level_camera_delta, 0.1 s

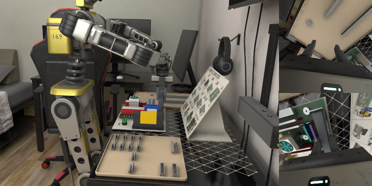R 125 365 1333, 0 100 0, 100 0 -10, 25. L 108 317 1655, 0 100 0, 40 0 -92, 62. Base. Camera 1228, 1 25 97, 100 -2 0

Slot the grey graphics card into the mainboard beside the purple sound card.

R500502499500501499475 L500500500 B500500500
